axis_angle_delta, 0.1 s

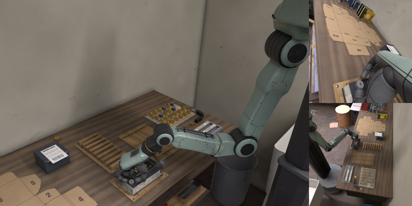R 316 494 53, 1 -1 -100, 57 82 -1, 15, tips 22 33 128, 23 80 131, 8 52 90, -13 48 79. Base. Camera -426 928 899, 71 -52 -48, -57 -82 3

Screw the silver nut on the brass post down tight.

position: 0.1 0.1 -0.1; rotation: 0.02 0.03 1.00 15.0; gripper: 1.5; thumb: 0.0 -0.1 0.0; index: 0.0 0.0 0.0; middle: 0.1 0.0 -0.1; ring: 0.0 0.0 0.0
